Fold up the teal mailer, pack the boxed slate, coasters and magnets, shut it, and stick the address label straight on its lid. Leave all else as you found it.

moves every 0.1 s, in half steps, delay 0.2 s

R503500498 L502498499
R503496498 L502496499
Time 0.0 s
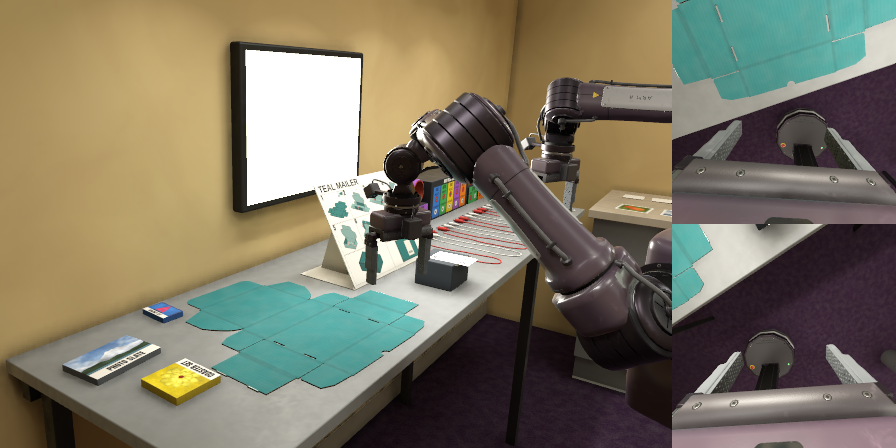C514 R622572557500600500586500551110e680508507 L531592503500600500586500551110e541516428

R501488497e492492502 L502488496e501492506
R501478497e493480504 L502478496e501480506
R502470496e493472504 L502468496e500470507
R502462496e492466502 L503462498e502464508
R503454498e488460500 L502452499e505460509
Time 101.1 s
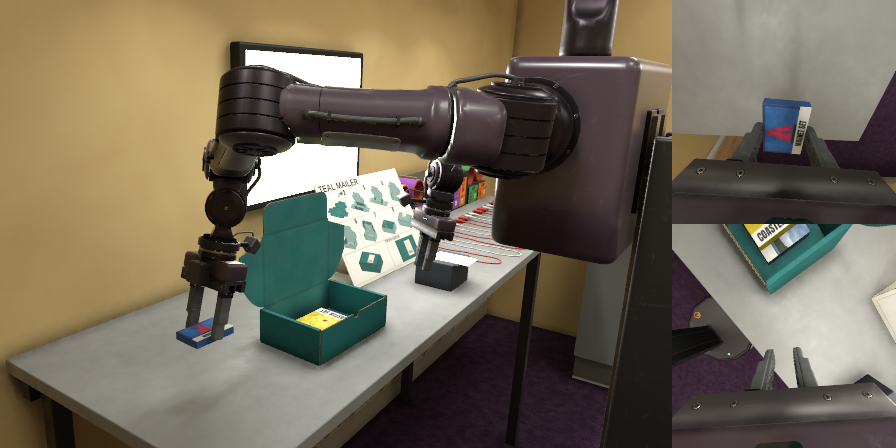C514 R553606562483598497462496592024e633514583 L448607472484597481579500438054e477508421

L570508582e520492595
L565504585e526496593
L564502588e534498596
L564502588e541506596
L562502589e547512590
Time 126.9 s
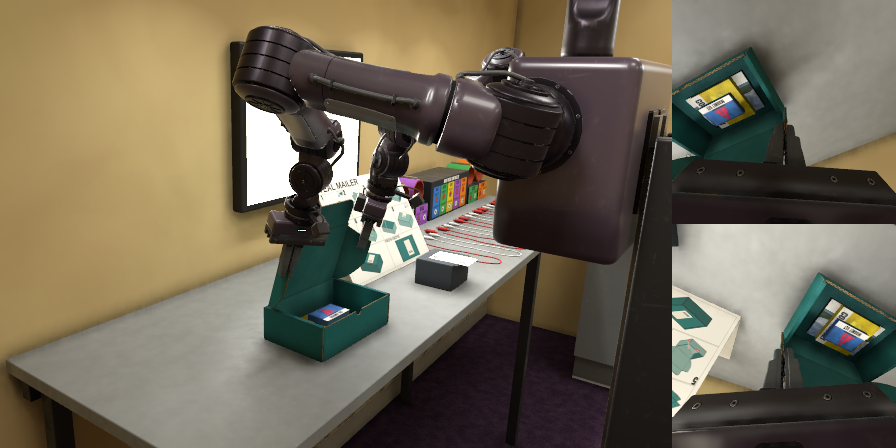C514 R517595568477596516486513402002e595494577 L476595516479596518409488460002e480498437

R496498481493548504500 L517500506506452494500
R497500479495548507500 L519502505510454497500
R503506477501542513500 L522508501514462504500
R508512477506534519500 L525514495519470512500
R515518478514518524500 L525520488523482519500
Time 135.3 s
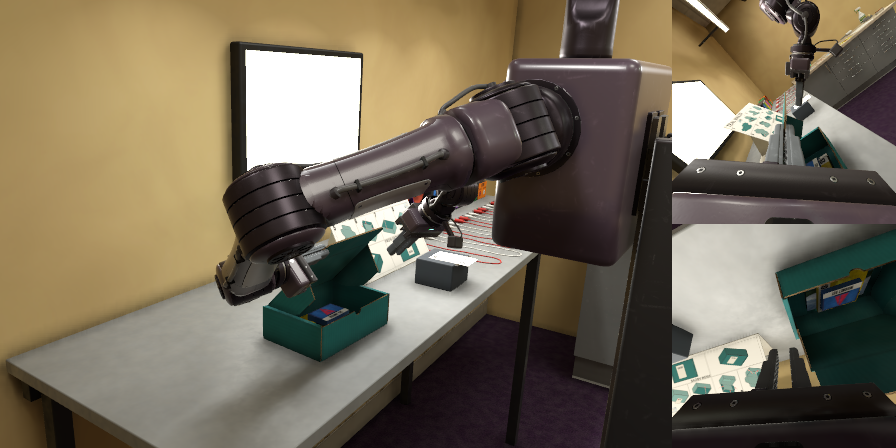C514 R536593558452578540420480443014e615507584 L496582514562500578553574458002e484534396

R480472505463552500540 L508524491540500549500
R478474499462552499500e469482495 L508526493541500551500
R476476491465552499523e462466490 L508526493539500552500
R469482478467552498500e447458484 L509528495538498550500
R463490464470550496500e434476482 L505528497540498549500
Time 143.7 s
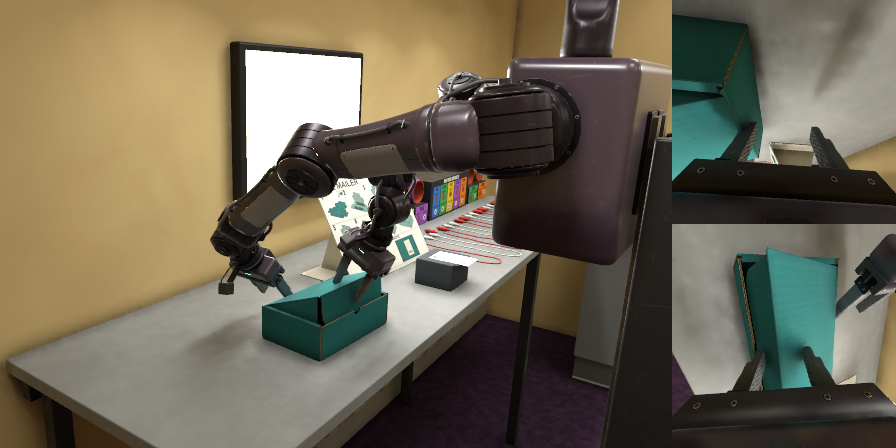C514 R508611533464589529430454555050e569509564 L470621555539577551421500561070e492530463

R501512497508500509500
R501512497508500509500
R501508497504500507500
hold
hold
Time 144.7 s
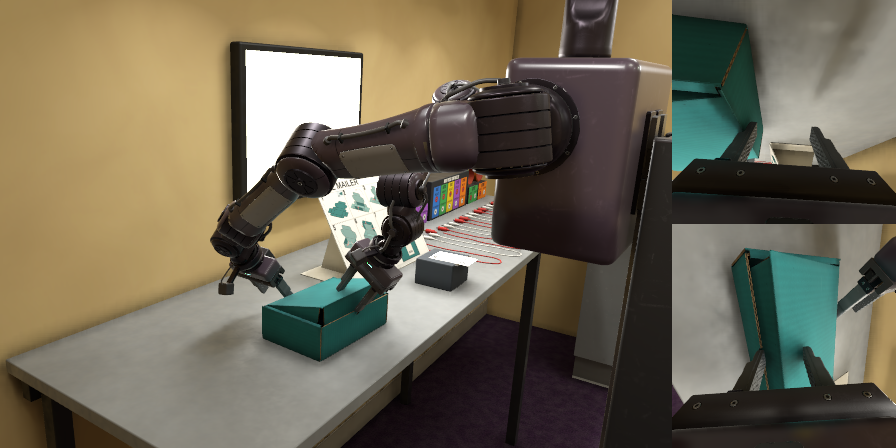C514 R509614532456583534435444551049e567512562 L470622555539577551421500561070e492530463

R507534496e494516494 L500490496
R505524497e494508494 L486460487
R503518498 L474428475499494498494e470452471
R503510498 L481430472492472491500e462448450
R503500498 L498450473486450483488e465466439
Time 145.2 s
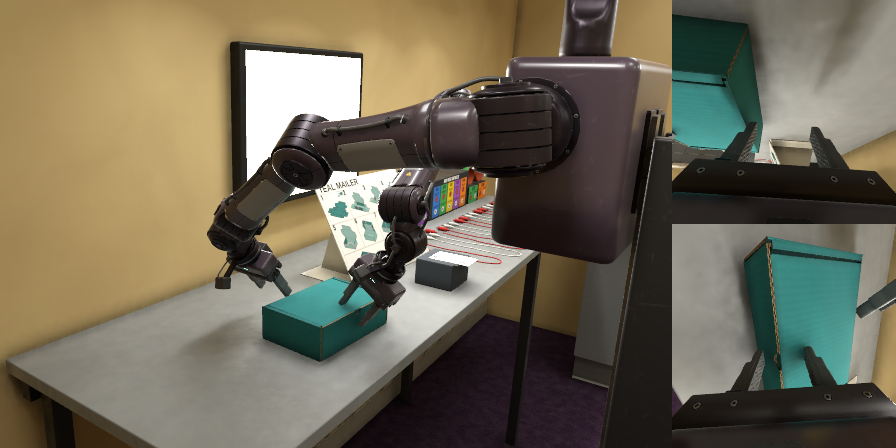C514 R511622530456583534434445551052e566516561 L467616553539577551420500560070e490526462

R503476498 L510472478483438478500e472482443
R506448503499500498497 L520486482481432474488
R522440527501496506500 L526494485480428473500
R542450552505492513494e561450550 L527496487481426474493
R555468572505488518500e583448561 L527498487479428475500
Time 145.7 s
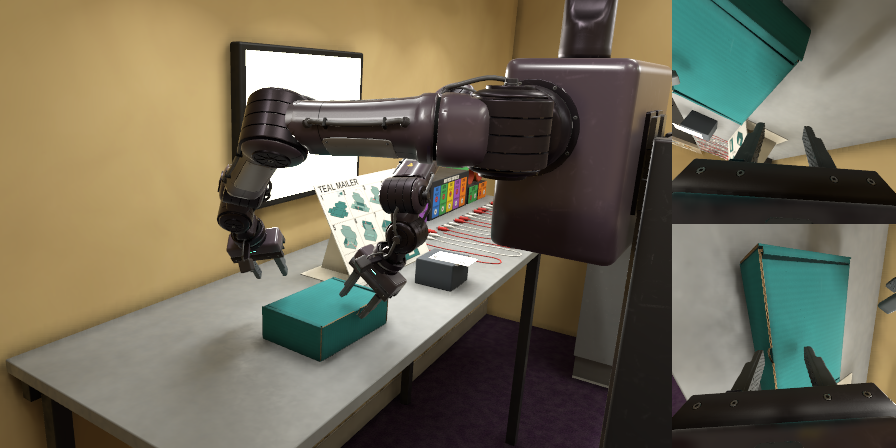C514 R512615531455583534434444550052e567514562 L468606547524578557403523510050e480516444

R561480578505486518497e616464569 L525498488480430477493
R553486569504488516500e618484561 L520498491484442479500
R542488552505492513500e602492541 L517498493488456484500
R533490541504492511500e601506532 L514498492490462487500
R528492537504492511497e625540530 L510500490490464487493
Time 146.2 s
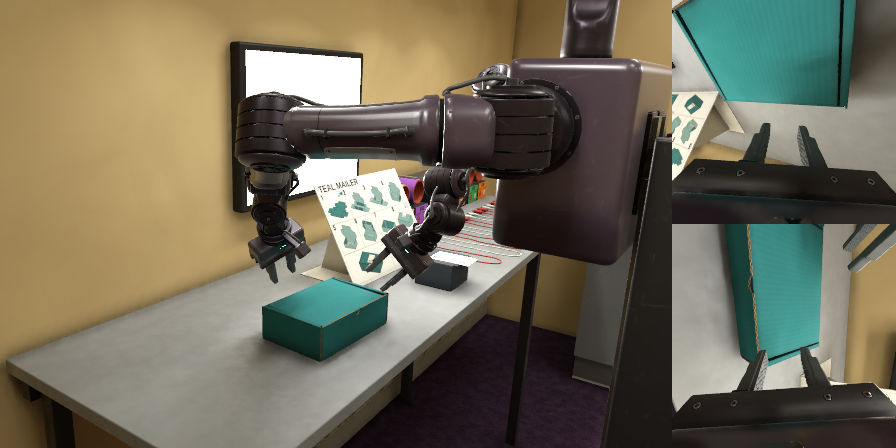C514 R527608551439573532439431540043e598503580 L474606544506585552427539444036e479518438

R535490545504490514500e657558521 L513498490489458485500
R545488557504488516500e662554501 L519498489487450482500
R549484566507488517497e652542480 L521498488485446481493
R556482574509488520500e649534458 L523498487483438478500
R560482581508484523497e640524443 L522498485481430474493
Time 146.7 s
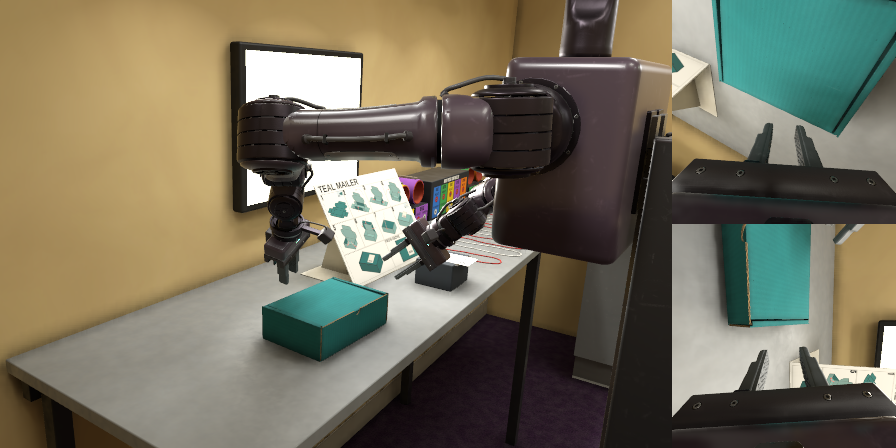C514 R537606566428563529445423532037e639515582 L478606541499590543465539415022e479519440

R564482588508484523500e616508438 L521498484480426473500
R569484587508486523497e585498447 L522500483480424473494
R574486580507486521500e552488461 L522500483478424473500e511508528
R580488574508486518500e531482478 L522498483479424475493
R597496569507488517500e524482482 L522500483478424473500
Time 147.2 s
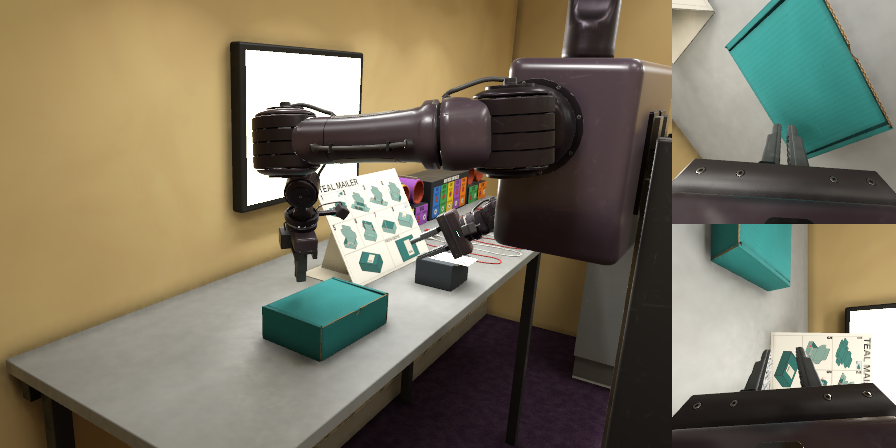C514 R555601589414545523459411520031e668517567 L484606538499597523538522410008e483522449

R604500553506492515500 L523498484481428474500e516494537
R603506535504494511500e506492494 L516498488488454484500e509484525
R607510526505496509500e496494505 L505496493497484495500
R609512521504496507500e485502513
R605514523502496508500e473518525 L498500497500500500500
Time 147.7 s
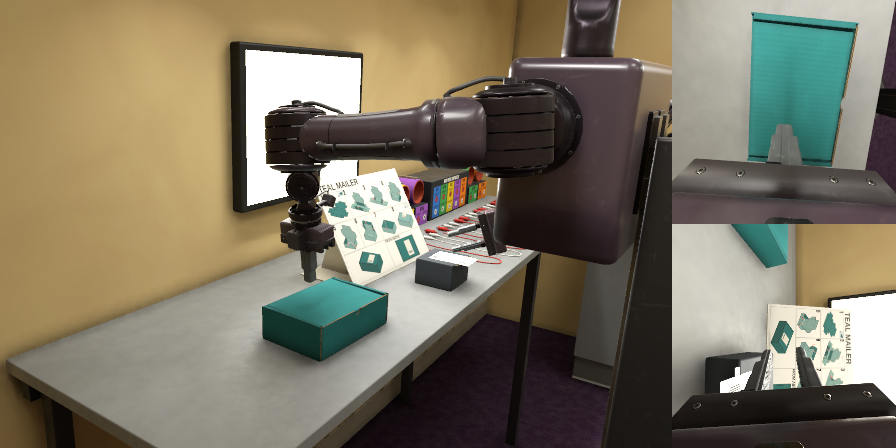C514 R581602604408533518468406512031e673513563 L489606535508599511579500438000e485521455

R586524525506496510500e451554540
R560532521509496516500e433590543
R532524507505496513500e449582527
hold
hold
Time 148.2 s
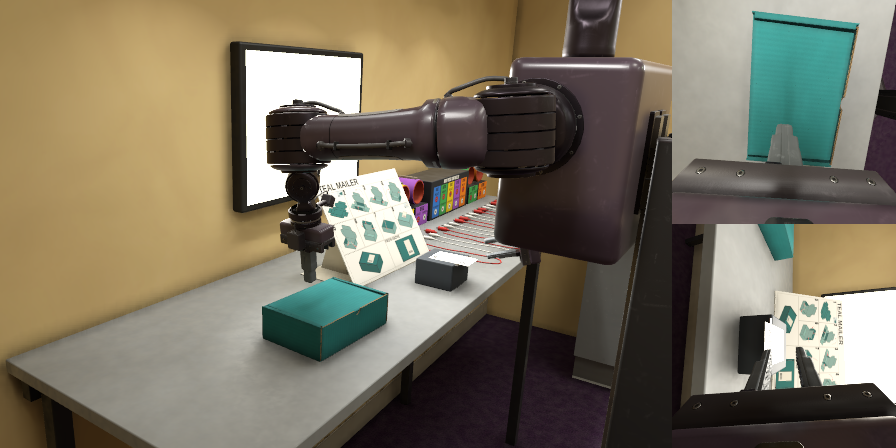C514 R604609610404524515477403506031e664522570 L489606536508599511579500439000e486521456

R499496494501500502500
hold
hold
hold
hold
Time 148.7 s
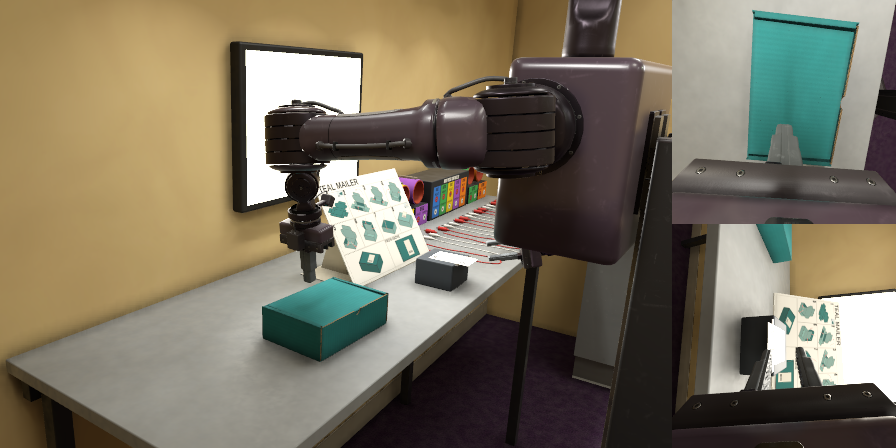C514 R605609610403522515479402505031e661527571 L489606535508599511579500439000e485521455

L500498493
R496496493 L499498491
hold
R500496496 L500498496
hold
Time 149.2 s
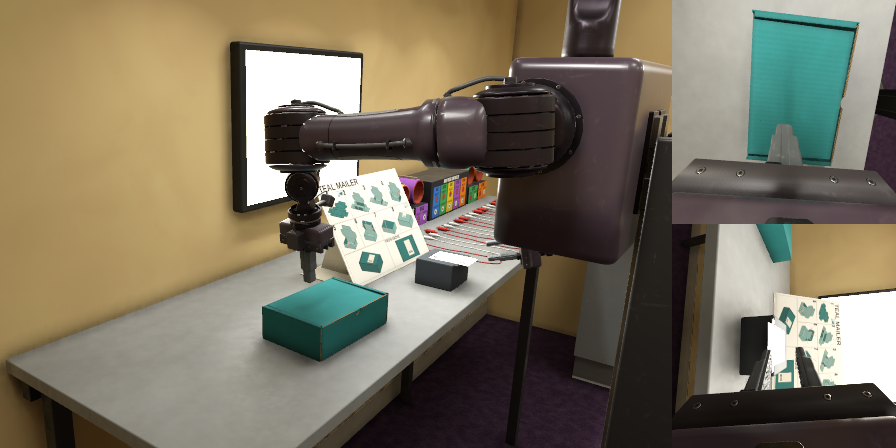C514 R604609610403522515479402505031e661527571 L488606535508599511579500439000e485521455

hold
R494502497500500504500e501518495
R493504495502498508500e505532488
R502506496502500508500e511536482
R502504499501500509500e510538481
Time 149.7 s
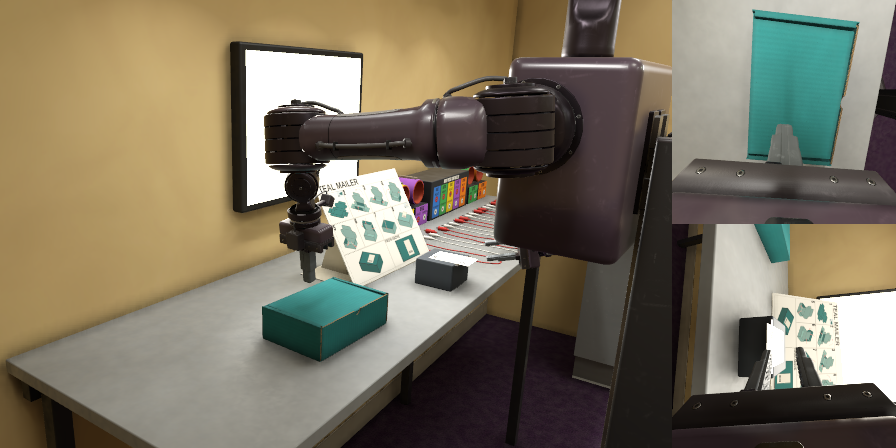C514 R603610610403519514482402505031e662530570 L488606535508599511579500439000e485521455

R502506499501500509500e509540479
R504506500502502508500e509540479
R504504500502502508500e508540477
R500502500502500508500
R502506499502500508500
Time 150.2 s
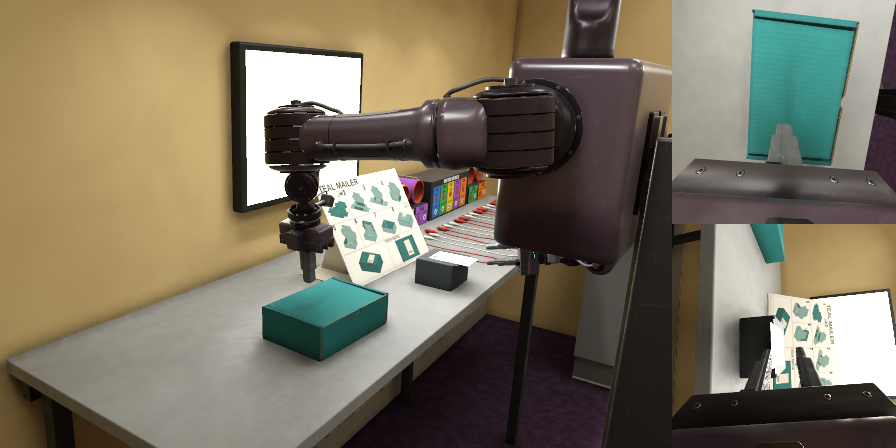C514 R604612610402512515489401504031e665538565 L488606535508599511579500439000e485521455

R491512505502502508500e497550474
R479518512501502506500e491552473
R473514518500500504500e483542482
R470506520e485522495
R471502517e491508501
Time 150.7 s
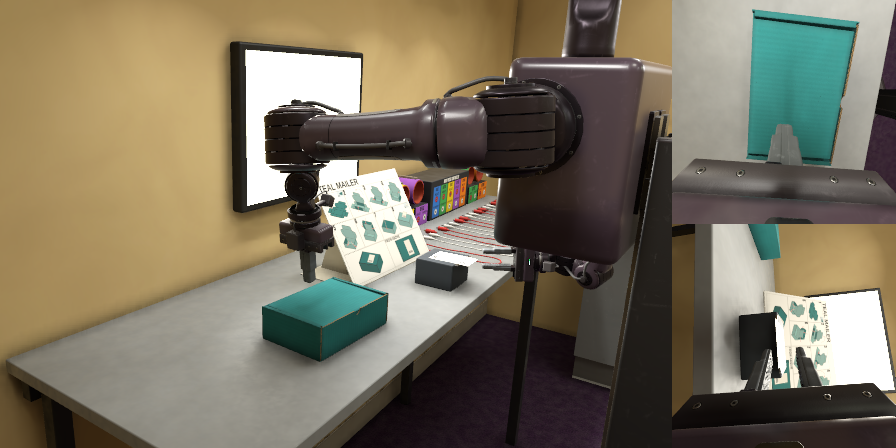C514 R601616613401504515496400503031e663552558 L488606535508599511579500439000e485521455

R474498515500500500469e494502501
R483496507
R494498501
hold
hold
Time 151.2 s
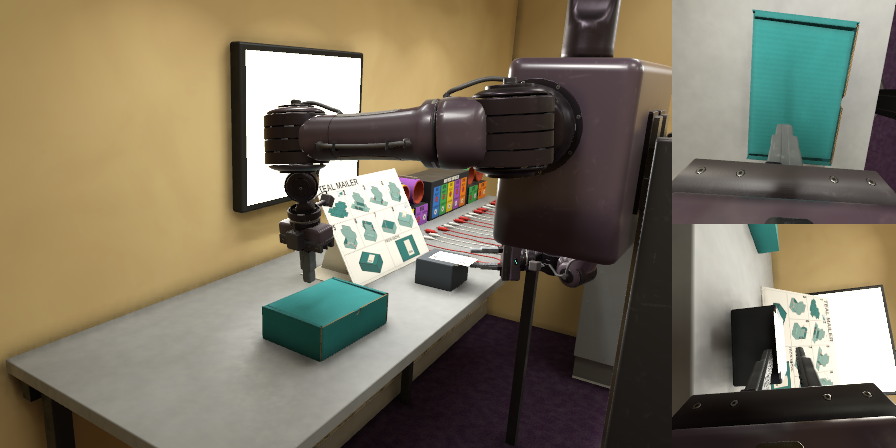C514 R595616617401504515496400503023e662553558 L488606535508599511579500439000e485521455

R500496496
hold
R500486496
R500470496
R505454493
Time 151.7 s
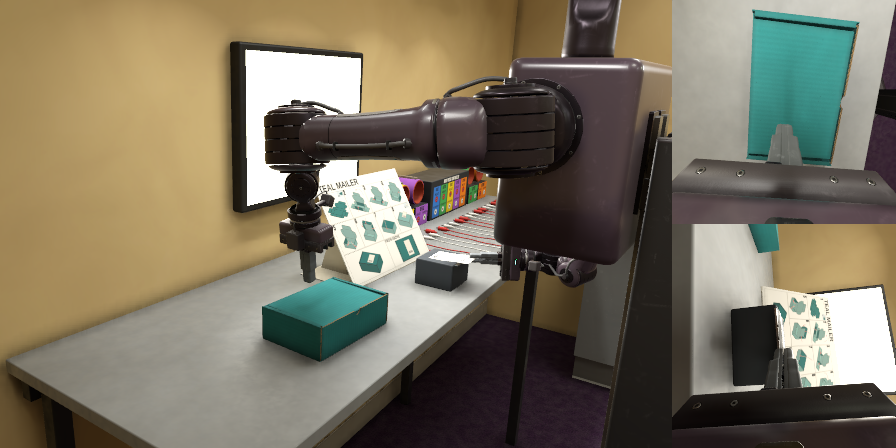C514 R595616617401504515496400503000e662553558 L488606535508599511579500439000e485521455

R510442490
R496444477
R472454459500500500500
R451472447499502498500
R438488441
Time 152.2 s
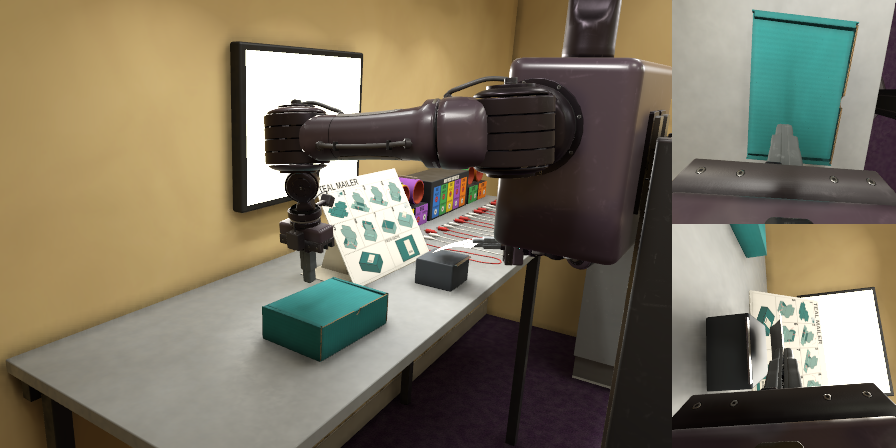C514 R594604614401504516496400503000e667537564 L488606535508599511579500439000e485521455

R435496438
R435498438499500498500
R435498438499502498500
R435498438499502498500
R435498438
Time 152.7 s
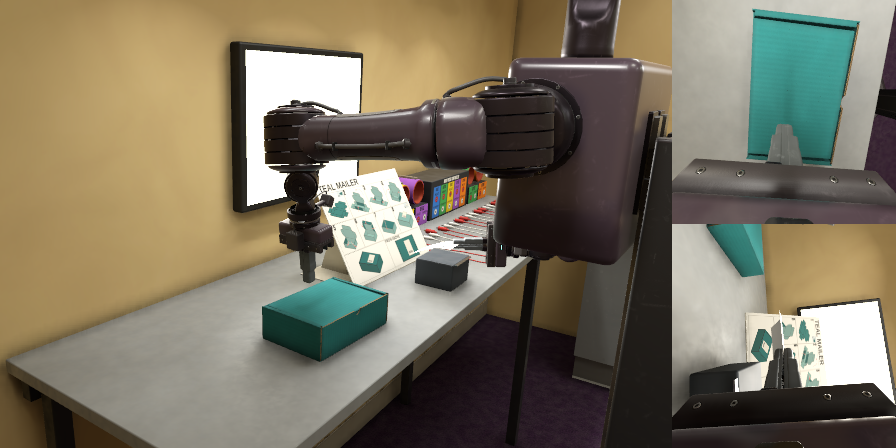C514 R575602596402506517495400504000e667527567 L488606535508599511579500439000e485521455

R436498440499500498500
R436500440
R435498438499502498500
R435498438
R435498438499500498500
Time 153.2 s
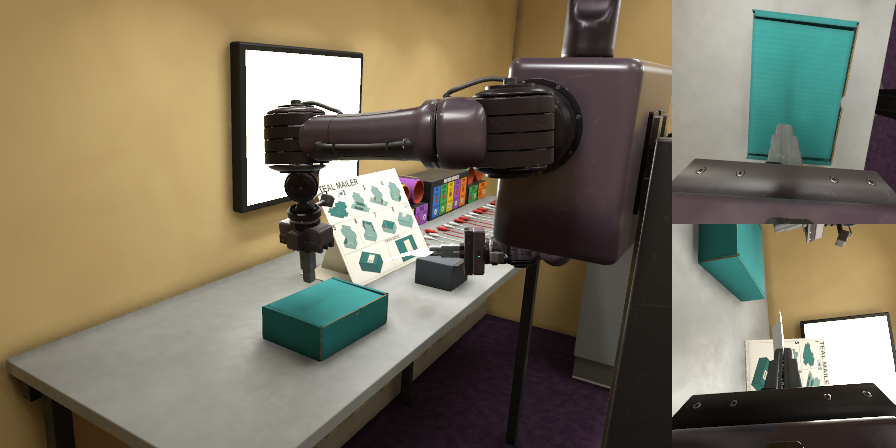C514 R557602580402508519493400505000e666533566 L488606535508599511579500439000e485521455

R435498438498500497500
R435498438
R436500440499502498500
R436500440499502498500
R436498437e466558485
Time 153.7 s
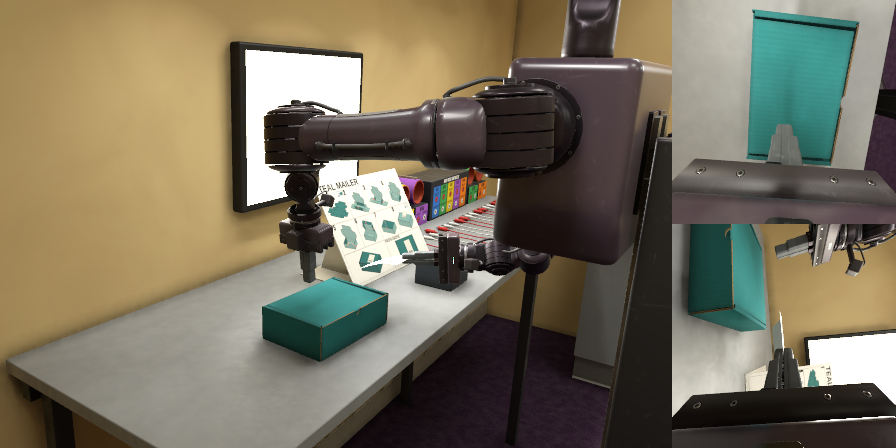C514 R540602565402509520492401506000e664543563 L488606535508599511579500439000e485521455

R435498438499500498500
R436498440499502498500
R436500440499502498500
R442506443
R449514451499500498500
